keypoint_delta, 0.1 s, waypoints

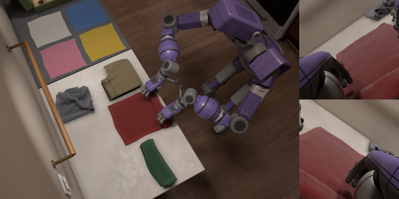R 5 1564 791, -10 99 -9, -88 -14 -45, 42, tips 15 18 124, 21 75 126, 4 75 125, -13 75 122. L 81 1565 651, -14 99 -3, 88 14 46, 42, tips 15 -18 124, 21 -75 125, 4 -76 125, -12 -76 122. Base. Camera 2415, 0 90 44, 100 0 0

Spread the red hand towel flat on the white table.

R521504510511498507502502503t500500500i500500500m500500500r500500500 L521502510511500507503503502t500500500i500499500m500501500 B500500500
